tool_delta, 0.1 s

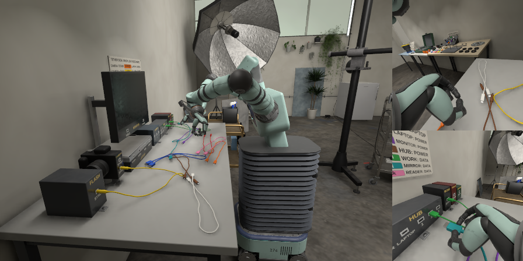R -118 353 1410, -71 71 1, 0 -1 100, 4, tips 15 29 91, 15 54 91, 6 38 53. L -5 282 896, -33 87 -37, -75 0 66, 0, tips 14 -32 90, 15 -47 92, 5 -36 63. Base. Camera 423, -1 27 96, 100 2 0

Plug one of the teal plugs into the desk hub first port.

R517504537500500500496t503523484i504479486m500500500 L500500500500500500501t500500500i500500500m500500500 B500500500
